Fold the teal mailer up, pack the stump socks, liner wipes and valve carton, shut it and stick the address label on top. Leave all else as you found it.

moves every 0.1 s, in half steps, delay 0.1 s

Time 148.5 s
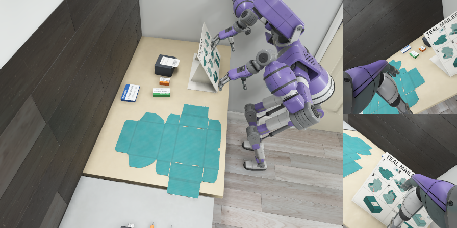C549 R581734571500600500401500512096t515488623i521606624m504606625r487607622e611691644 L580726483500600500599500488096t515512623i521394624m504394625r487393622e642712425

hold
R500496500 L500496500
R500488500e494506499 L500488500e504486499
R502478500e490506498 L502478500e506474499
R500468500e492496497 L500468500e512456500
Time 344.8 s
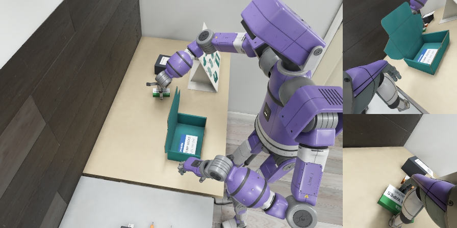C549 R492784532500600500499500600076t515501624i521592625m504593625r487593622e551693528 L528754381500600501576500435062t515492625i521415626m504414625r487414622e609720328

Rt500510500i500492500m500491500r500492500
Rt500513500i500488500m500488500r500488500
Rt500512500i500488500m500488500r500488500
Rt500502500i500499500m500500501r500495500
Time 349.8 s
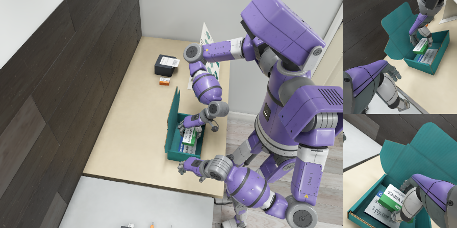C549 R528761436500600500402500520051t516514624i521581625m504581625r487580621e534695502 L528754381500600501576500435062t515492625i521415626m504414625r487414622e609720328

R479550505500502500500
R485566504
R494572501e510526490
R500556500
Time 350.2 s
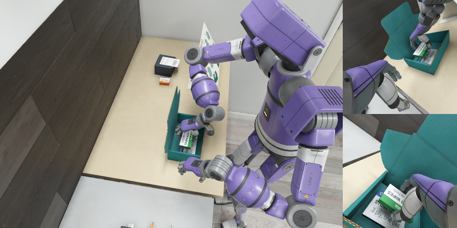C549 R525772437500600500402500521051t516514624i521581625m504581625r487580621e536700501 L528754381500600501576500435062t515492625i521415626m504414625r487414622e609720328

R500532500
R500516502
R500510500t499509499i500495500m500498500
R500504500t500503500i500498500m500499500
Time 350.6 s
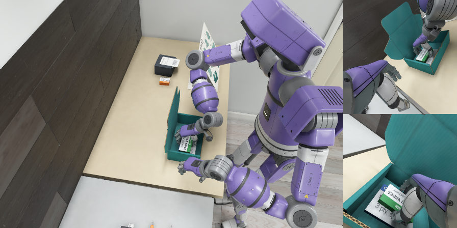C549 R525779437500600500402500521051t516514624i521581625m504581625r487580621e537702500 L528754381500600501576500435062t515492625i521415626m504414625r487414622e609720328

Rt500499500i500501500m500501500r500501500
Rt500499500i500501500m500501500r500502500
Rt500498500i500502500m500502500r500502500
Rt500498500i500502500m500503500r500503500
Rt500493500i500505500m500506500r500506500
Rt500491500i500505500m500509500r500506500
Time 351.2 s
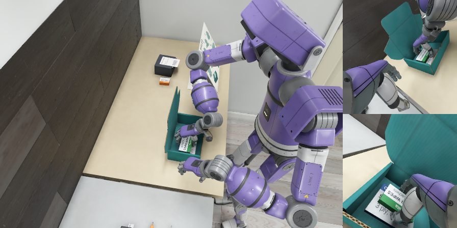C549 R525779437500600500402500521058t515511624i521585625m504585625r487585621e537702500 L528754381500600501576500435062t515492625i521415626m504414625r487414622e609720328

Rt500490500m500505500r501504500
Rm500501500
hold
hold
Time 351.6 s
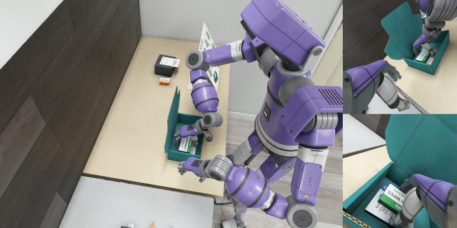C549 R525780437500600500402500521071t515502624i521588625m504589625r488588621e537702500 L528754381500600501576500435062t515492625i521415626m504414625r487414622e609720328

Rt500502500m500499500
Rt500503500
hold
R500492500t500503500i500496500m500497500r500497500
R500454500t500505500i500495500m500495500r500495500
R502414502500502500500t500505500r500496500e483460515
R508408512499510496500t500502500m500499500e486456520
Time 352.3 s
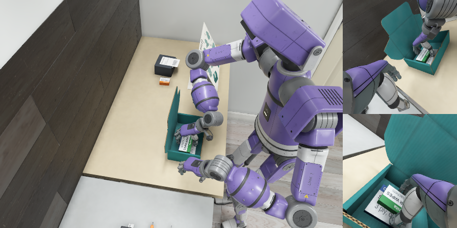C549 R525773437500600500402500521063t516507624i521584625m504585625r488585621e536698502 L528754381500600501576500435062t515492625i521415626m504414625r487414622e609720328

R513420520497518493500t500506500i500496500m500499500e494466523
R510450524495526491500t499501500i500499500
R508476524494532487500t500505500i500498500m500498500
R506486525492536486500t500499500i500502500m500499500
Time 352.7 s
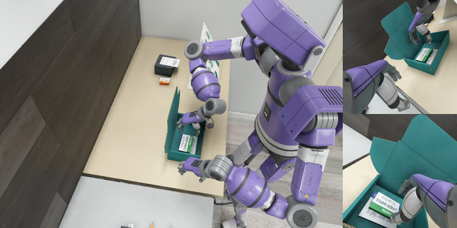C549 R527758441505600496407506536057t515511624i521581625m504584625r488584621e536694507 L528754381500600501576500435062t515492625i521415626m504414625r487414622e609720328

R504488525492534488500t500499500
R506488523492534488500
R506490525494536487500e508496522
R506490525494534487500e508492522
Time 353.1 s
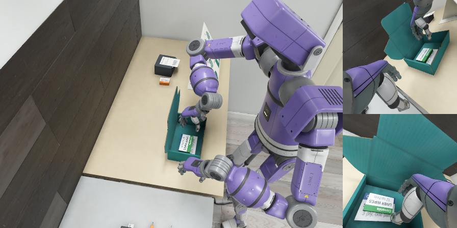C549 R529755446512598488421517559057t515510624i521583625m504583625r488584621e538694512 L528754381500600501576500435062t515492625i521415626m504414625r487414622e609720328

R505490527494534489500e512494526
R509494544495534491500e520494536
R511498565501534496500e528492549
R514504586506530501500e539488557
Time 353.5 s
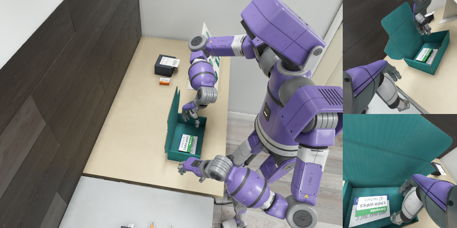C549 R531754454516597480440525576058t515510624i521583625m504583625r488584621e543692520 L528754381500600501576500435062t515492625i521415626m504414625r487414622e609720328

R513512600511526504500e546482563
R515514604515524505500
R516514606515524507500
R515514604513524506500
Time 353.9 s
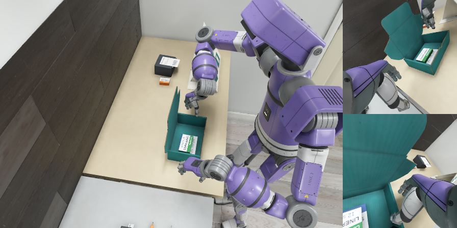C549 R534756477509599486457517589058t515510624i521583625m504583625r488584621e554688534 L528754381500600501576500435062t515492625i521415626m504414625r487414622e609720328

R515514604513524506500
R513512604515524507500
R507508603513524504500
R482494596506520503500
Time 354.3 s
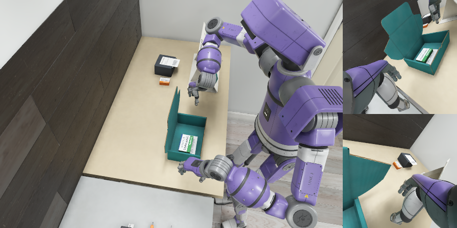C549 R536759500502600495473506596058t515510624i521583625m504583625r488584621e566682544 L528754381500600501576500435062t515492625i521415626m504414625r487414622e609720328

R453476587496514501500
R433464572490508498500
R422456566486506498500
R419454561486504498500
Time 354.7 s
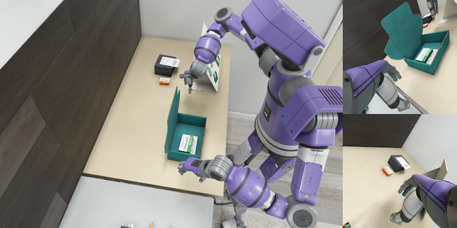C549 R525753518502600491483509598058t515510624i521583625m504583625r488584621e574672549 L528754381500600501576500435062t515492625i521415626m504414625r487414622e609720328

R421460562488504498500
R427480569498510500500
R437502572512518500500
R447524570522522500500e455520478
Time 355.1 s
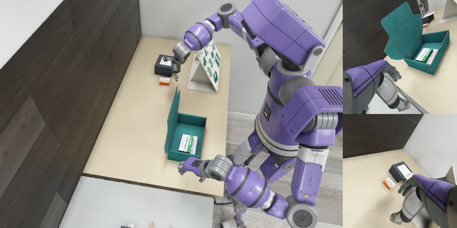C549 R509747532502599486490514598058t515510624i521583625m504583625r488584621e571672548 L528754381500600501576500435062t515492625i521415626m504414625r487414622e609720328

R456536566528522501500e448524473
R461542564530522501500
R465552565530522501500
R475572553524518502500
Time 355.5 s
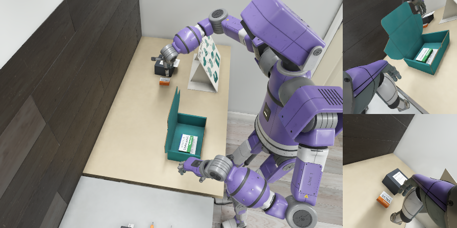C549 R499755548502600504507496600058t515510624i521583625m504583625r488584621e560678542 L528754381500600501576500435062t515492625i521415626m504414625r487414622e609720328

R488588534516510501500
R495560515
R499522504
hold
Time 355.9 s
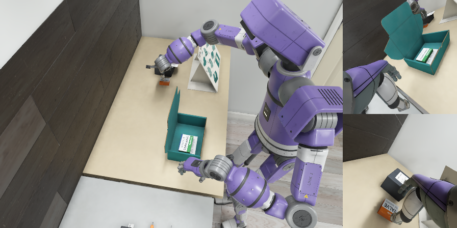C549 R496768555503599513513487598058t515510624i521583625m504583625r488584621e555685536 L528754381500600501576500435062t515492625i521415626m504414625r487414622e609720328

R502502498
R500506498
R501526504
R501546506500498500500
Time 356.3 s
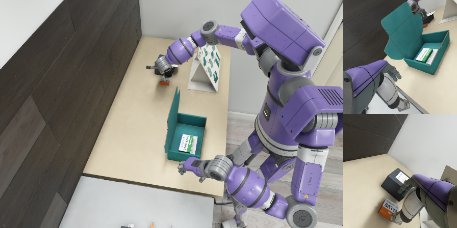C549 R496769555502599513513486598058t515510624i521583625m504583625r488584621e555687535 L528754381500600501576500435062t515492625i521415626m504414625r487414622e609720328

R501556506
R501554504
R500544502
R502534502t500503500i500497500m500497500r500497500
